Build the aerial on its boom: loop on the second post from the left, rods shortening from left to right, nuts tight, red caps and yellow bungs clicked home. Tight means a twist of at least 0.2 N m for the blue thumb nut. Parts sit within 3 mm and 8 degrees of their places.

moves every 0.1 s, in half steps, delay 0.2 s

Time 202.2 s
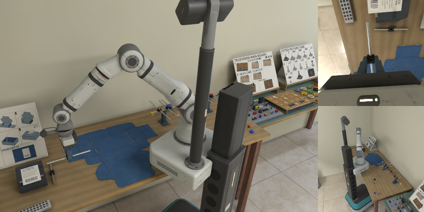C530 R401707503499600500453500588021e473591520

R586498594500526500500
R587498592501526498500
R587496592501526498500
R585496593501526498500
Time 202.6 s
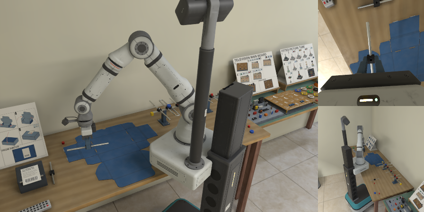C530 R419707522499600500470500595021e483581530

R585498593501526498500
R586498594501526498500
R586498594502526501500
R585498593502526501500
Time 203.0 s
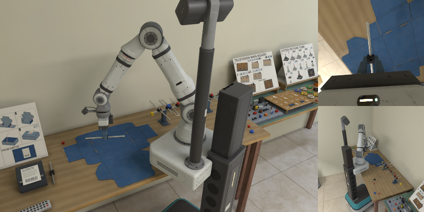C530 R436706541500600499489501599021e494574539

R585498593503528499500
R581498596501528498500
R580496597501526498500
R579498599501526498500
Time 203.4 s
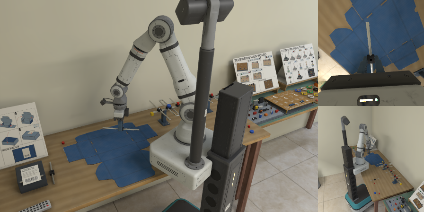C530 R454706560499600500508500600021e504570547

R577498600503526499500
R577498600503526499500
R574496601503526499500
R576498602501526498500
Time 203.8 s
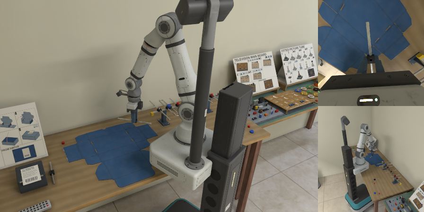C530 R471706580500600499526501596021e513568555

R576498602501526498500
R579498599501526498500
R582498598503528499500
R586498594503528499500
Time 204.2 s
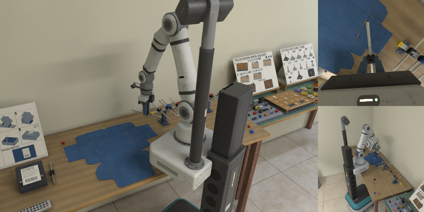C530 R487705600499600499544501590021e519568563

R590498591501526498500
R592498587501526498500
R593498588501526498500
R593498588501526498500
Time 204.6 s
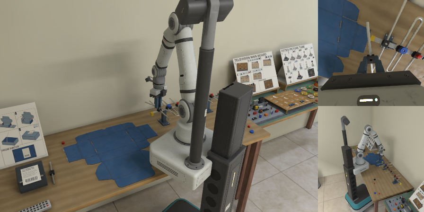C530 R504705619499600500560501580021e526569572

R595498589501526498500
R595500589501526498500
R594500586501526498500
R592502585501526498500
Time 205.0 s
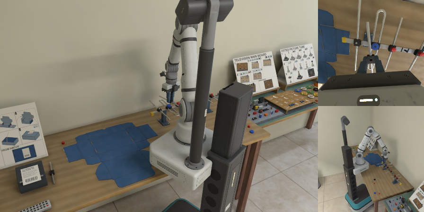C530 R524705636499600500574501567021e534572581

R587506578501524498500
R563522558501516498500
R537536535501510498500
R514536518
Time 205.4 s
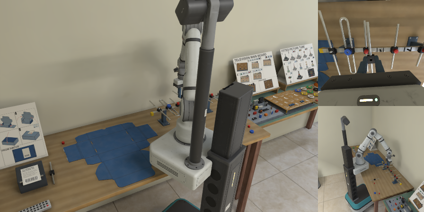C530 R543705652500600500585501552021e542577590

R505524509
R501512503
R500506500
hold
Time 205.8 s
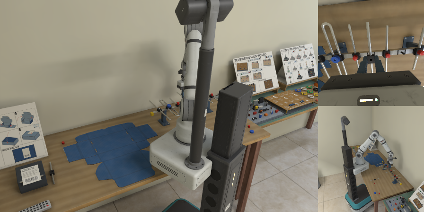C530 R548711657500600500587500548021e545581597

hold
hold
R501504498
R502510496
R502512496
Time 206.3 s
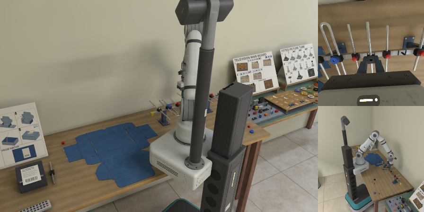C530 R548712657500600500587500549021e545582598

R501510498
R501510498
R500512500
R500518500
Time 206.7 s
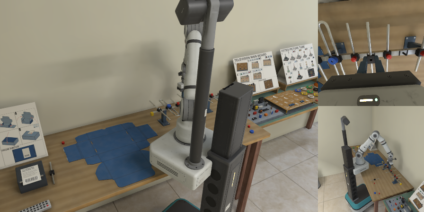C530 R548714657500600500587500549021e545583599

R500522500
R500520500
R500516500
hold
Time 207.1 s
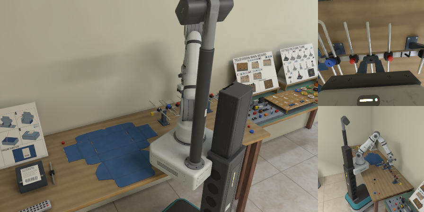C530 R548718656500600500587500549021e545584601

hold
R500502500
hold
R500502500500500500513
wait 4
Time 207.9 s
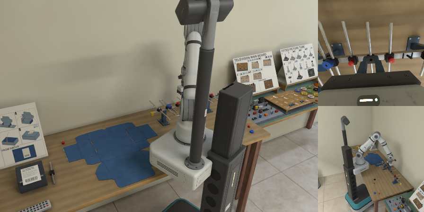C530 R548720656500600500587500549021e545585602

hold
hold
hold
R498478499
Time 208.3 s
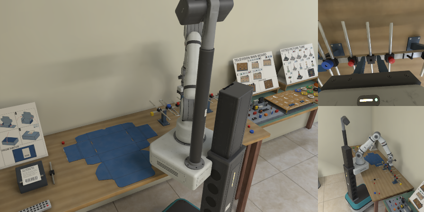C530 R548720657500600500587500549034e545586603

R492454494500500500496
R471436477
R446438455
R423460437500502500500
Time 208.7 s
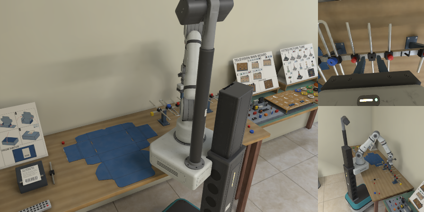C530 R547714656500600500587500548034e545583600

R409484426
R402498421
R400500422499500502500
R401500420
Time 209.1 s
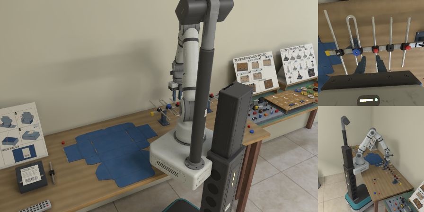C530 R530707643501600501588499548030e538575588

R402500421499502502500
R402500421
R401500420
R401500420
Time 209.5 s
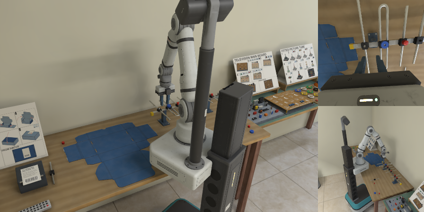C530 R510707627500600501588499547030e528572579

R400500422497502501500
R400500422
R400500422
R401500420
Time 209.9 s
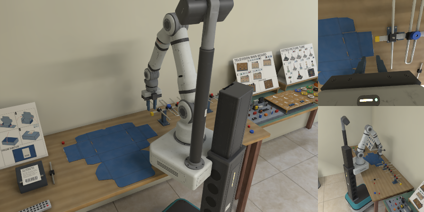C530 R490707611501600500589499546030e520570571

R400500422499502502500
R400502422
R400502422
R400502422
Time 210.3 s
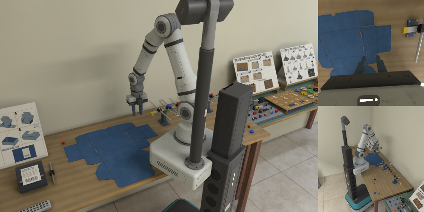C530 R469707595501600501589499545030e510570564

R398500421
R398500421499502502500
R398500421
R398502421
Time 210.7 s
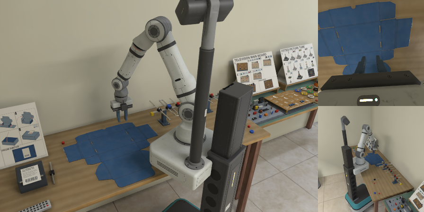C530 R449707578500600501589499545030e500573557

R398502421
R398500421497502501500
R398500421
R397502423
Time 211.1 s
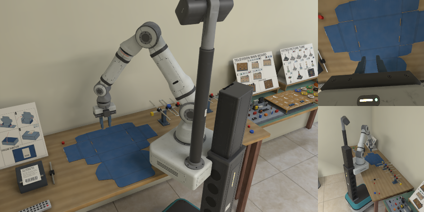C530 R428707562500600501590499544030e489578550

R398502421
R398502421500502500500
R398500421
R398500421
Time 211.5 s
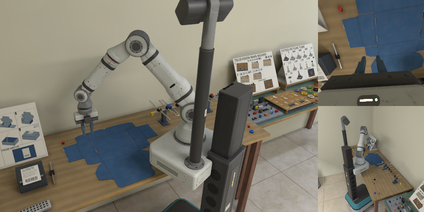C530 R408707546500600500590500543030e478585542

R400500422
R400502422
R401508423499502502500
R412536432
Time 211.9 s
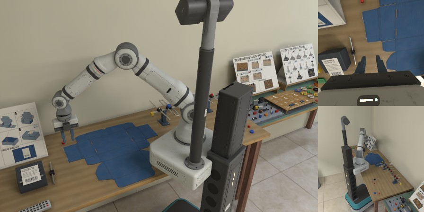C530 R387707530501600501591499542030e466596534

R431566445
R459596470
R485608489
R500596500
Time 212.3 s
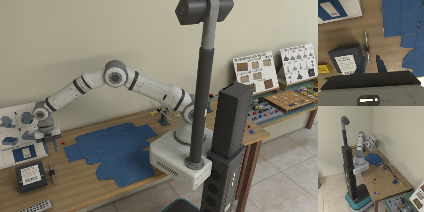C530 R371716517501600501591499542030e455614527

R501570503
R499544502
R501526503
R502512501
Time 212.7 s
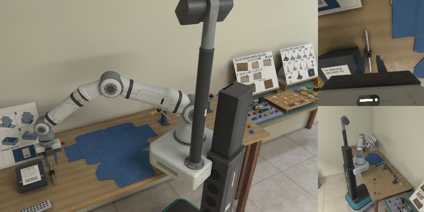C530 R370734517500600500591500542030e449626526

R502504501
R500502500
hold
hold
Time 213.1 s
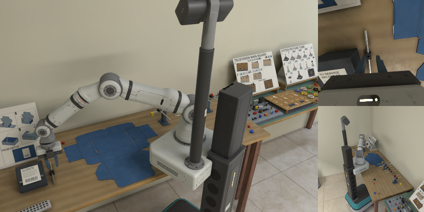C530 R370736517500600500591500542030e448628526

hold
R493514492
R486530487
R490540489
R495536496
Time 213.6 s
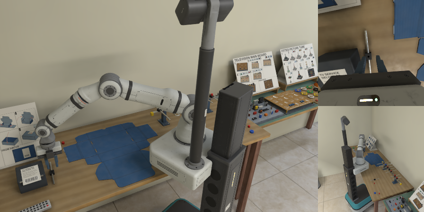C530 R370737516500600500591500542030e448629525

R501522498
hold
hold
R500498500500500500480
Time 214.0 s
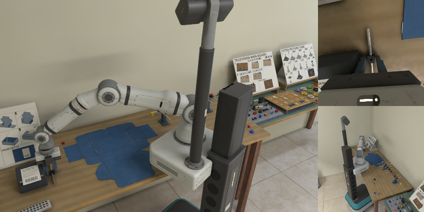C530 R368744515500600500591500542030e446636525

hold
hold
hold
hold
